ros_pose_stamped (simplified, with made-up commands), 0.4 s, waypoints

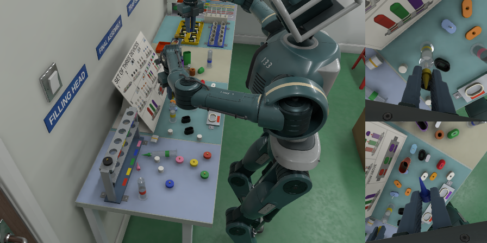R 419 -420 318, -1 -1 -100, -75 -67 1, 14. L 453 -139 149, 1 1 -100, -77 -63 -1, 14. Base. Camera 243 897 991, 11 -72 -69, -99 -16 0
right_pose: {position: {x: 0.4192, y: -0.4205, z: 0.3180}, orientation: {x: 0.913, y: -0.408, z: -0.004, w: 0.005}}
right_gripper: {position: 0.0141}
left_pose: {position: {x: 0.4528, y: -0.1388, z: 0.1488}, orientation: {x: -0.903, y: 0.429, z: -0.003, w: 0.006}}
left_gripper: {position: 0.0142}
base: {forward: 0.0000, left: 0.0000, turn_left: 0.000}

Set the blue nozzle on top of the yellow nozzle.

right_pose: {position: {x: 0.4192, y: -0.4204, z: 0.3180}, orientation: {x: 0.913, y: -0.408, z: -0.005, w: 0.005}}
right_gripper: {position: 0.0102}
left_pose: {position: {x: 0.4528, y: -0.1388, z: 0.1286}, orientation: {x: -0.904, y: 0.428, z: -0.005, w: 0.005}}
left_gripper: {position: 0.0095}
base: {forward: 0.0004, left: 0.0003, turn_left: 0.000}
